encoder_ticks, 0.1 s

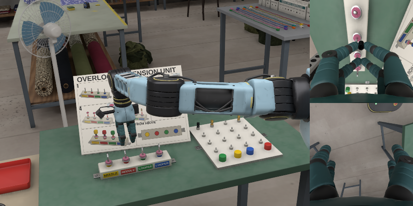R joints -2 119 18 122 -57 87 127, 360 -307 279, 0 0 -100, 0 100 0, 112, tips 19 -66 131, 19 66 131, -19 66 131, -19 -66 131. L joints 55 103 -68 79 -80 79 -7, 312 652 117, 0 -1 -100, 96 28 0, 6, tips 19 11 131, 19 -12 131, -19 -7 130, -19 6 130. Torso joints 721. Base. Camera -801 492 770, 90 5 -42, 3 -100 -5
2030,3403,2258,3440,1401,3039,3490,112,19,-66,131,19,66,131,-19,66,131,-19,-66,131,2671,3221,1277,2950,1142,2952,1970,6,19,11,131,19,-12,131,-19,-7,130,-19,6,130,721,0,0,2048

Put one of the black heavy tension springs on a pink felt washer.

2028,3403,2257,3441,1399,3037,3490,112,19,-66,131,19,66,131,-19,66,131,-19,-66,131,2702,3212,1227,2849,1151,2947,1875,0,19,6,130,19,-4,128,-19,-2,128,-19,2,128,722,0,0,2048
